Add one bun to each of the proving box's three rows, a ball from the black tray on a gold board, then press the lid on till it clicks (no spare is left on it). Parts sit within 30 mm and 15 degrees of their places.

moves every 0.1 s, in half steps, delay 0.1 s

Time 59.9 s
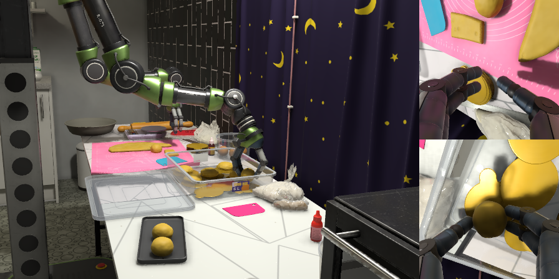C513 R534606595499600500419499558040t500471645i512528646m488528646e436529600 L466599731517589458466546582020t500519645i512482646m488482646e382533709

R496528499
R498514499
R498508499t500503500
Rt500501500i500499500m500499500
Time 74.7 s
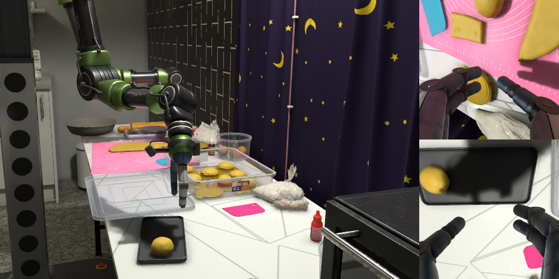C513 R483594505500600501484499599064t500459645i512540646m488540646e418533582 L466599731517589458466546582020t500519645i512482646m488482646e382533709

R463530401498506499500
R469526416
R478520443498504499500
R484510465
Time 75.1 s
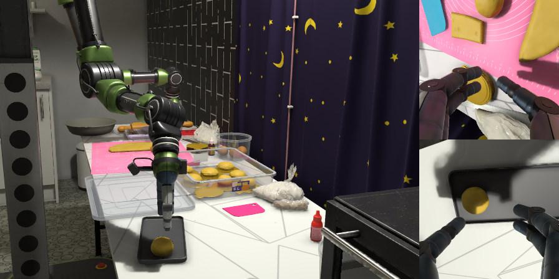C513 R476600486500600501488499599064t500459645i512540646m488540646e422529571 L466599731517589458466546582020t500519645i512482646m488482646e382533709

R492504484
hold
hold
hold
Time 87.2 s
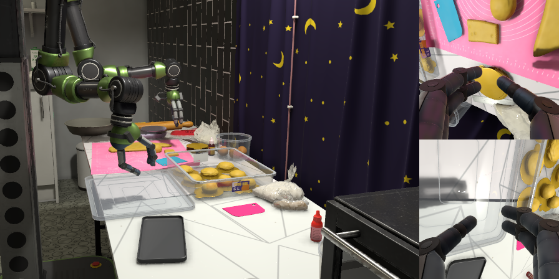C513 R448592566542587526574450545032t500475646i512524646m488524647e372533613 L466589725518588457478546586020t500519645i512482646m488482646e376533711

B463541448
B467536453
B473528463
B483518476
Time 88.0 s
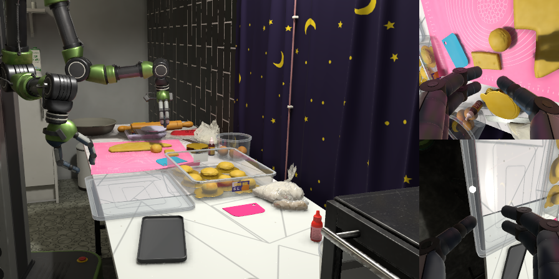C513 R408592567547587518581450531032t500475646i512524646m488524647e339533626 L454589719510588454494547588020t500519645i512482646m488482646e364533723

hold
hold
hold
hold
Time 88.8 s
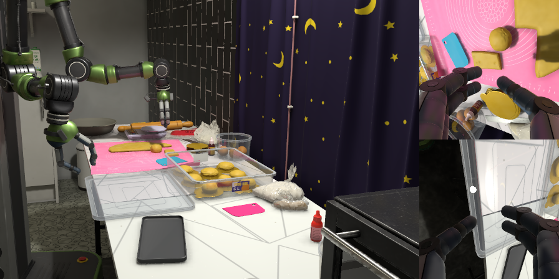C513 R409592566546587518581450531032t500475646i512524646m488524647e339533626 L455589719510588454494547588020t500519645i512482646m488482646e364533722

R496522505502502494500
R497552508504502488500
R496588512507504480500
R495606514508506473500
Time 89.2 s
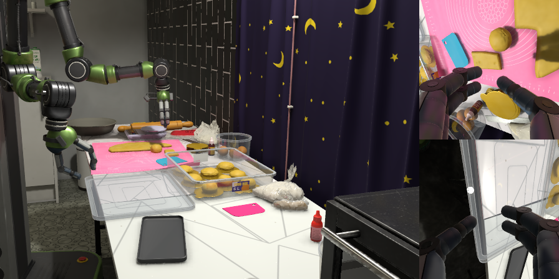C513 R408598567551584519579446529032t500475646i512524646m488524647e339533627 L455589719510588454494547588020t500519645i512482646m488482646e364533722

R494602511507506475500
R494586508507504478500
R495562504505502484500
R493542500504502485500
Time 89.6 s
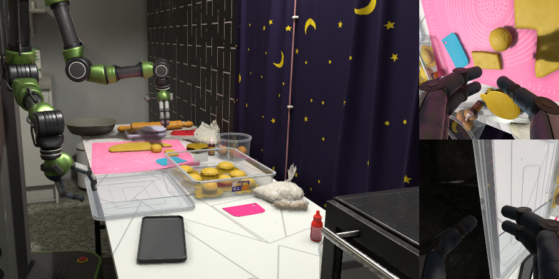C513 R408616569563574522570433524032t500475646i512524646m488524647e341533629 L455589719510588454494547588020t500519645i512482646m488482646e364533722

R482526494506502482500
R472514491507500478500
R472506491506500479500
R479502494503500482500t500505500i500501501m500499500
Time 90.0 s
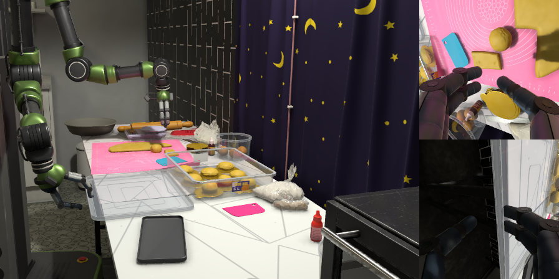C513 R405620568572565525562424521032t500475646i512525646m488524647e344533629 L455589719510588454494547588020t500519645i512482646m488482646e364533722

R496502499506500479500
R508500503511500473500t500505500
R515498507512500464500t500503499i500496499m500496499
R518496506513500460500t500512496i500488497m500488497
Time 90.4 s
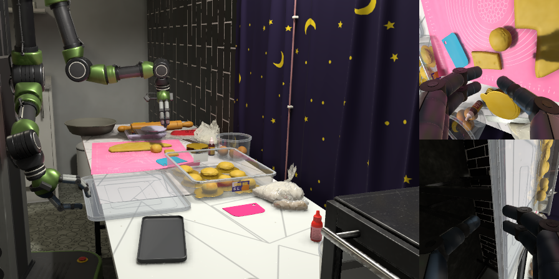C513 R405620568581552528550415517027t500480646i512526647m488524647e348534628 L455589719510588454494547588020t500519645i512482646m488482646e364533722

R516498505512500464500t500502500i500496500m500496500
R513498503509500472500i500496500m500497500
Rt500503499i500497499m500497499
Rt500513494i500489496m500490496
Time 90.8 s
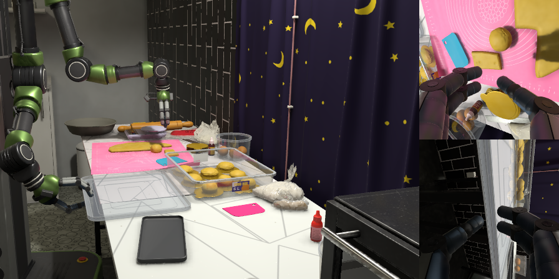C513 R409620569590532531530405510017t500483645i512519646m488517646e351535623 L455589719510588454494547588020t500519645i512482646m488482646e364533722

R499498502t500503501i500496501m500497501
Rt500499503i500499502m500499502
Rt500492503i500500502m500505502
Ri500496501
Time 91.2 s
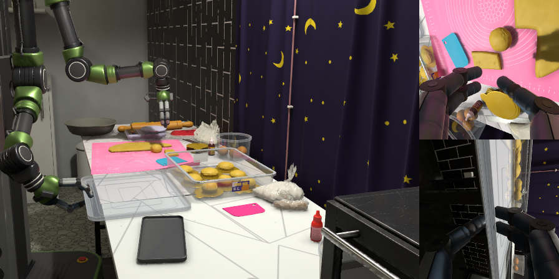C513 R409619569590531530529405510008t500488645i512514646m488513646e351535623 L455589719510588454494547588020t500519645i512482646m488482646e364533722

Rt500496500i500495500
Ri500495500m500502500
Ri500494499
Rt500510496i500492496m500492497
Rt500521490i500484492m500483494
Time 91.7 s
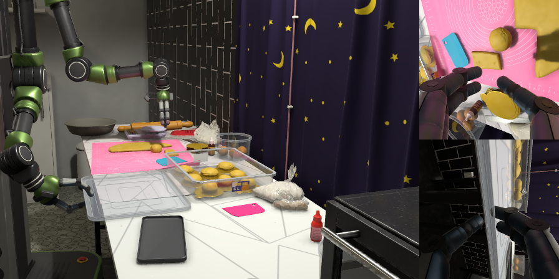C513 R409619569590531531530405510012t500483645i512510647m488517646e351535623 L455589719510588454494547588020t500519645i512482646m488482646e364533722

Rt500527484i500478487m500478490
Rt500520488i500478488m500484493
Rt500520489i500477489
Ri500478489
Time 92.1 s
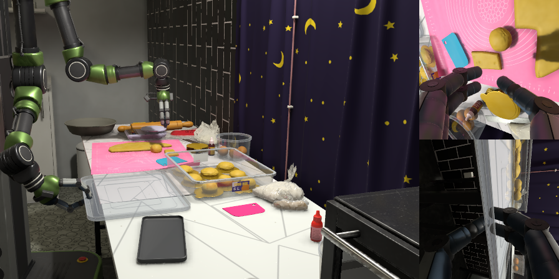C513 R409619569590531531529405510000t500492642i512508646m488507643e351535623 L455589719510588454494547588020t500519645i512482646m488482646e364533722

R497500500500500500500
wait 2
R498490499501500498500
R497476500501500496500
R498454499502500491500
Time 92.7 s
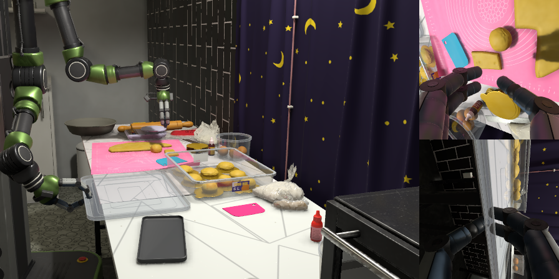C513 R409618569590530531528405509000t500492642i512507646m488507643e351535622 L455589719510588454494547588020t500519645i512482646m488482646e364533722

R499434502503500487500
R498416499505500484500
R497402500507500480500
R497396500507500478500
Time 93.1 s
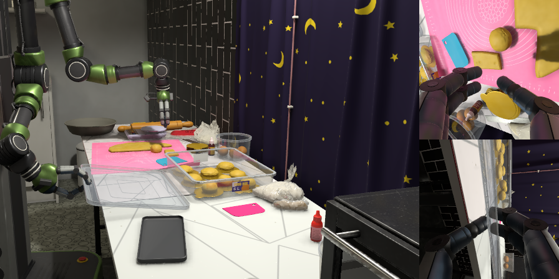C513 R409606569593522531521402507000t500493641i512507646m488507644e351534627 L455589719510588454494547588020t500519645i512482646m488482646e364533722

R499394502507500478500i500478488m500485493
R503396502510500477500
R510398507514498478500t500518491m500483492
R527410518526498479500
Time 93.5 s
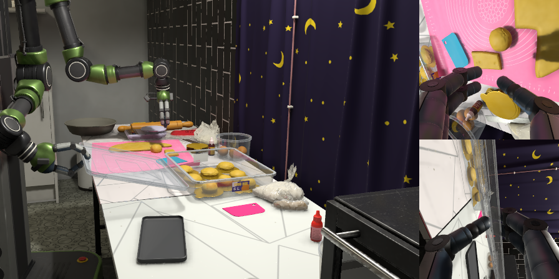C513 R409586570595508531508400502000t500494641i512507646m488508644e351533632 L455589719510588454494547588020t500519645i512482646m488482646e364533722

R547422528536498482500
R570438541551496486500
R584448549560494491500
R591454549566494493500
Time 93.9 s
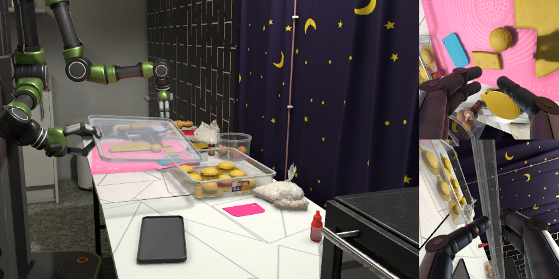C513 R419572575594492533499403477000t500494641i512507646m488508644e349533633 L455589719510588454494547588020t500519645i512482646m488482646e364533722

R592454548569492495500
R588452542571492496500
R584450539572490498500t500517491i500477488m500483491
R577450534573488500500
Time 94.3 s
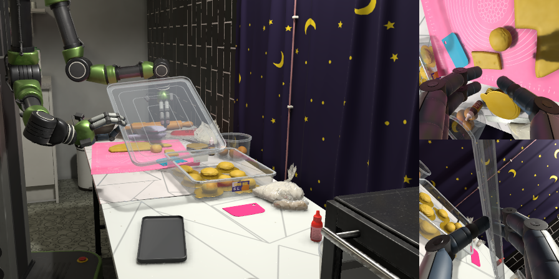C513 R436563584592476530499421439000t500494641i512507646m488508644e344534628 L455589719510588454494547588020t500519645i512482646m488482646e364533722

R572448528572488502500
R567448521570486503500
R563448516570486503500
R559448512571486506500
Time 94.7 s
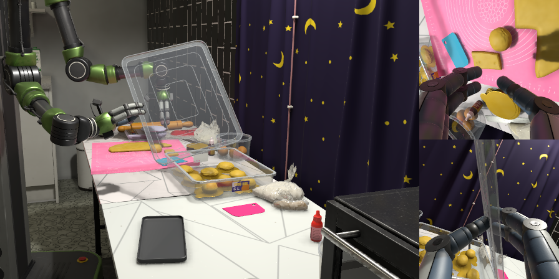C513 R449553588591466524507456411000t500494641i512507646m488508644e345535620 L455589719510588454494547588020t500519645i512482646m488482646e364533722

R554450509570484508500
R548454506567484511500
R543458503567484514500i500476486
R539464505566482515500
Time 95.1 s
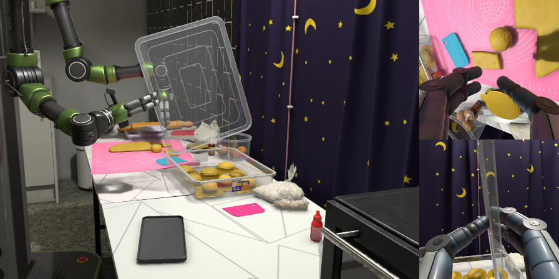C513 R460545590592463516517499401000t500494641i512507646m488507644e348535615 L455589719510588454494547588020t500519645i512482646m488482646e364533722

R536472505567482518500
R537480508564482521500
R536486510563482523500
R535494514562482525500
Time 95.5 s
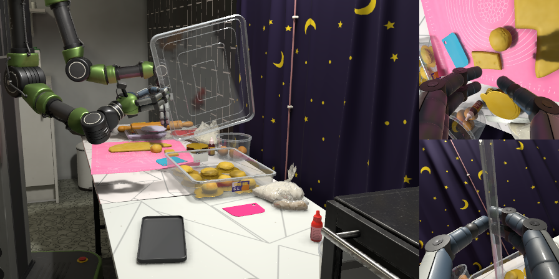C513 R467540591595470513525542413000t500493641i512507646m488507644e350536613 L455589719510588454494547588020t500519645i512482646m488482646e364533722

R535502517561482529500
R537510524560480531500
R539516528558480532500
R541524532556482535500
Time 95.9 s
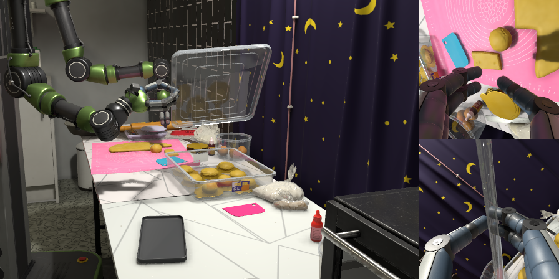C513 R475542594597483515523576439000t500493642i512507646m488507644e351536612 L455589719510588454494547588020t500519645i512482646m488482646e364533722

R545532537555482540500
R547538544551482542500
R549544548550482543500
R546544545544486538500
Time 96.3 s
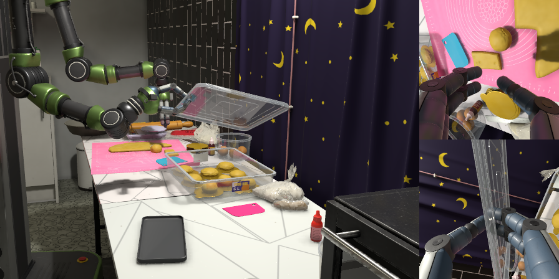C513 R484548601597502524505595471000t500492642i512506646m488507644e353536611 L455589719510588454494547588020t500519645i512482646m488482646e364533722

R541540542536488535500
R531528532525490527500
R519520522517494518500
R507508510508498509500
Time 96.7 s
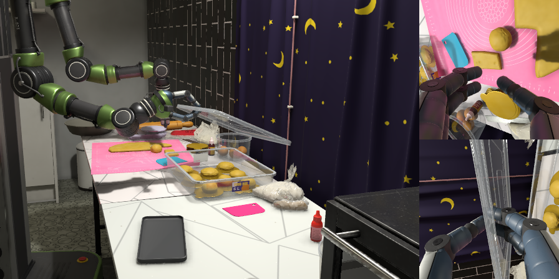C513 R491556609593516533486599491000t500492642i512506646m488507644e357536610 L455589719510588454494547588020t500519645i512482646m488482646e364533722

R501502506
hold
hold
R498498499501500498500
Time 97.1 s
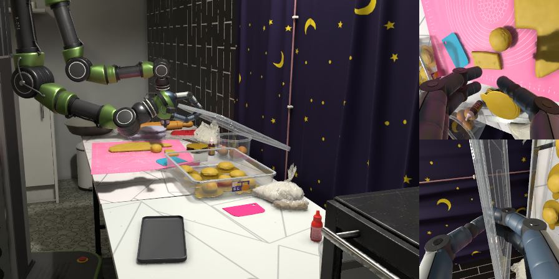C513 R492557610592518534483598494000t500492642i512506646m488507644e358535610 L455589719510588454494547588020t500519645i512482646m488482646e364533722

hold
hold
hold
hold
R497496500
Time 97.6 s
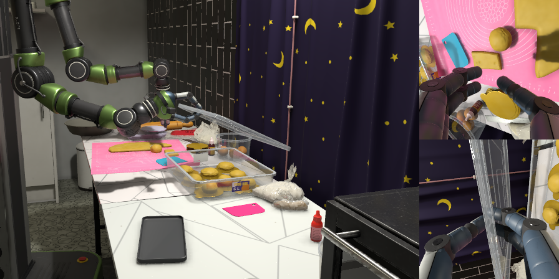C513 R492557609592518534483598494000t500492642i512506646m488507644e358535610 L455589719510588454494547588020t500519645i512482646m488482646e364533722

hold
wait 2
R496508499499500502500
R491522498496500505500
R490538497496502509500
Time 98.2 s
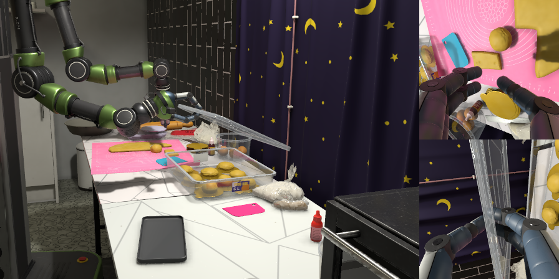C513 R492558609592519534482598493000t500492642i512506646m488507644e358535610 L455589719510588454494547588020t500519645i512482646m488482646e364533722

R490550497494502511500
R491558498
R491560498498502503500
R482556494499502502500
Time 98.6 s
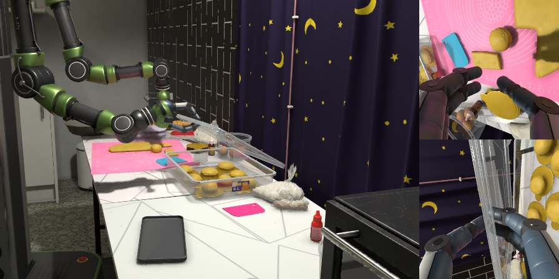C513 R490568609591525533477597491000t500492643i512506646m488507644e358535609 L455589719510588454494547588020t500519645i512482646m488482646e364533722

R472550491498500503500t500515493i500483491m500488494
R464546488498500506500t500505498i500494497m500496498
R461544488497500508500t500499500i500501500m500501500
R463546489497500510500t500498500i500501500m500502500
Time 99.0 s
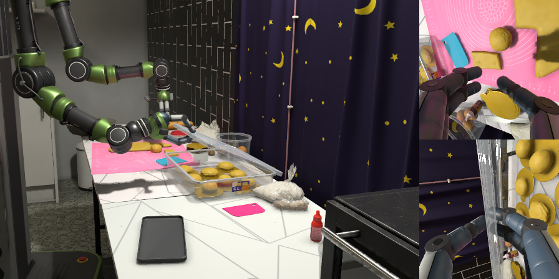C513 R485577607591528532474596490000t500491643i512507646m488507644e359535609 L455589719510588454494547588020t500519645i512482646m488482646e364533722

R466546489496500512500
R471548488495500514500
R473546489495500514500
R476542492495500514500i500499499
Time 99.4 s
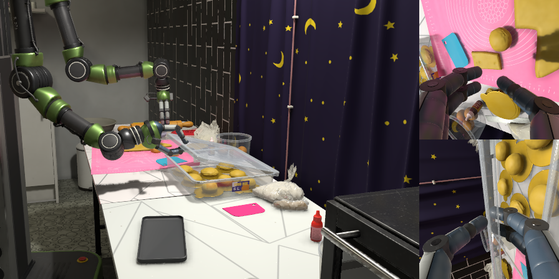C513 R480585605589535531468594488002t500490643i512509646m488510644e357536610 L455589719510588454494547588020t500519645i512482646m488482646e364533722

R479538494495500514500t500496500i500503499m500503500
R485530496496500512500t500488501i500514499m500511501
R490520497496500512500t500485503i500516500m500514502
R494510498496498512500t500491502i500515500m500514502
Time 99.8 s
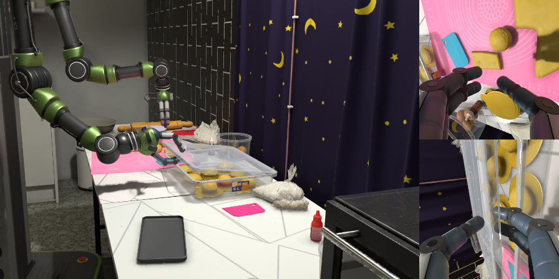C513 R477594604585543530459590485016t500482643i512516646m488516645e356536610 L455589719510588454494547588020t500519645i512482646m488482646e364533722

R498502499496498512500t500498502i500510500m500511502
R500498500496498512500m500507501
R499496502497500513500t500501500i500502500
R497498500499500512500i500499500m500502500
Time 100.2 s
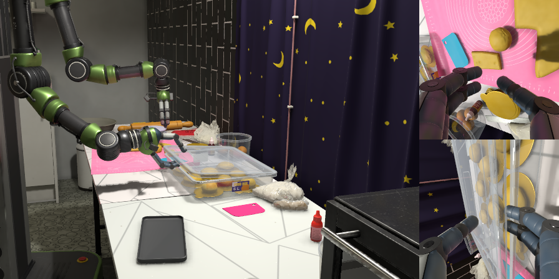C513 R476594604581551530453586482033t500477646i512528646m488527647e355536610 L455589719510588454494547588020t500519645i512482646m488482646e364533722

R496498499497500510500
R492500497i500496500m500500501
R488502496i500495500m500499500
R485506496499500502500i500494501m500495500
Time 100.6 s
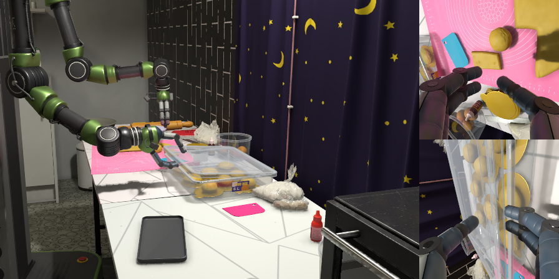C513 R476595603578556529448583481033t500477645i512527646m488528647e353536611 L455589719510588454494547588020t500519645i512482646m488482646e364533722

R485508496m500494499
R488514496i500495500
R488518496m500497500
R490520497i500498499
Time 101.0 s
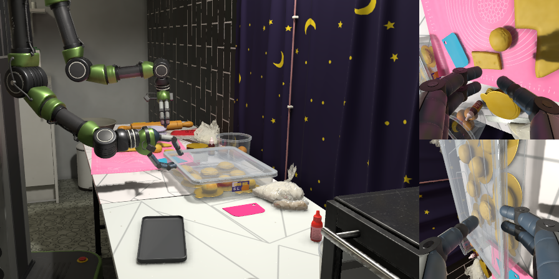C513 R473597603578556528447583480027t500477645i512522647m488523646e352536611 L455589719510588454494547588020t500519645i512482646m488482646e364533722

R486520495i500501500
R479510491
R470496490500498503500t500504500i500497500m500496500
R473466492498498509500t500506499i500495499m500495499
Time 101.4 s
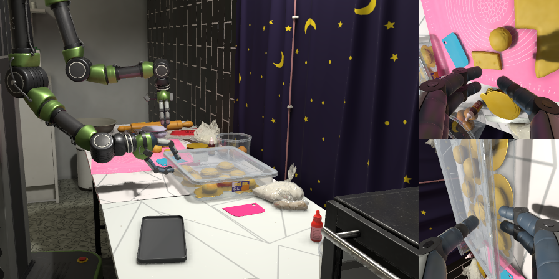C513 R471600601578556529447583480027t500477645i512521647m488522647e353536611 L455589719510588454494547588020t500519645i512482646m488482646e364533722

R481440495495500514500t500502500i500497500m500497500
R490432497495502514500t500506498i500495498m500494498
R494442498494502511500t500499500i500500501m500499500
R498464499t500499501
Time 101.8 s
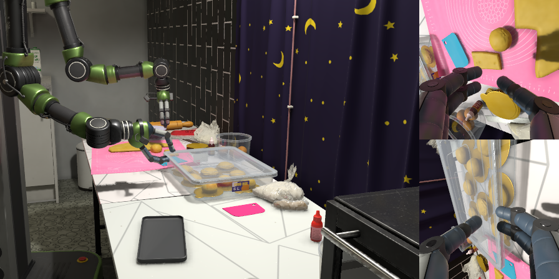C513 R467591601573563527441578478016t500483644i512516646m488516646e345535615 L455589719510588454494547588020t500519645i512482646m488482646e364533722

Ri500502501m500502501
hold
hold
hold
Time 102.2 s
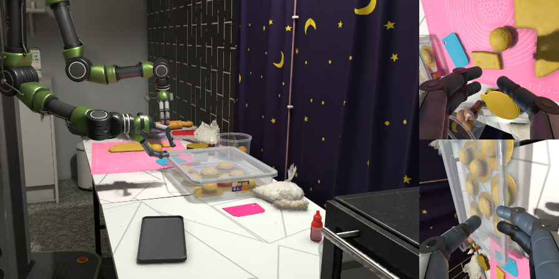C513 R468588600572564526440577478019t500481646i512518647m488517647e343535615 L455589719510588454494547588020t500519645i512482646m488482646e364533722

hold
R497500500
hold
R499500502
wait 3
R511500506500498503500
R527500511t500505500i500496500m500496500
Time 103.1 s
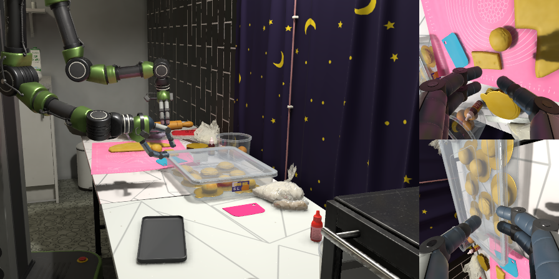C513 R468588601572564526440577478019t500481646i512518647m488518647e343535615 L455589719510588454494547588020t500519645i512482646m488482646e364533722

R553502520499500504500i500495500m500495500
R572504528498500506500t500505500i500495500m500495500
R589506535497500508500t500506500i500495500m500495500
R595508537497500508500t500505500i500495500m500495500
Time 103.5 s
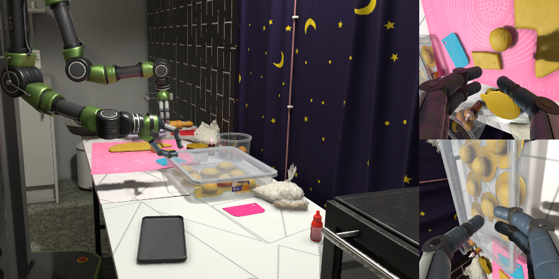C513 R476589604570566526438575477011t500485646i512514647m488514647e349536612 L455589719510588454494547588020t500519645i512482646m488482646e364533722

R599510538496500509500t500506500i500495500m500495500
R598512537496500509500t500506500i500494500m500495500
R592516535496500509500i500494500m500495500
R581520532497500508500t500504499i500497499m500497499
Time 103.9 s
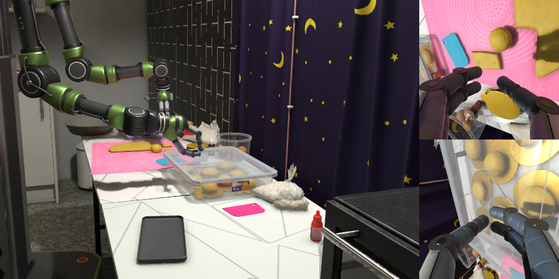C513 R494591610566571525434571475000t500492646i512508647m488508647e366535608 L455589719510588454494547588020t500519645i512482646m488482646e364533722

R559524522498500506500t500510495i500492496m500492496
R536528515499500504500t500514493i500489495m500489495
R515526507t500517491i500486494m500486494
R502522501499500502500t500509495i500492497m500492497
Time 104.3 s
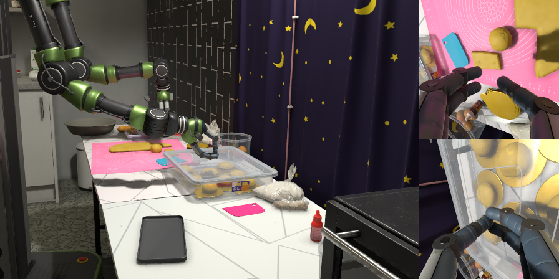C513 R507596615563574524431567474000t500497644i512504646m488504645e381531607 L455589719510588454494547588020t500519645i512482646m488482646e364533722

R496516499t500502499i500498499m500498499
R493516500t500499500i500501500m500501500
R494516498
R494516498t500502499
